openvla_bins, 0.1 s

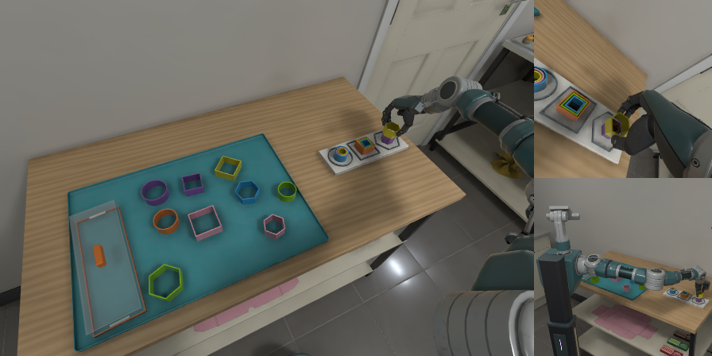R 402 -163 881, -3 59 81, -44 -73 52, 39, tips 15 18 124, 24 73 126, 6 73 126, -10 43 56, -22 42 51. Base. Camera 1493, 3 -60 -80

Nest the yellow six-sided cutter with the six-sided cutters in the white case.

128 129 130 128 128 128 66 128 128 128 128 128 128 128 128 128 128 128 128 128 128 128 128 128 128
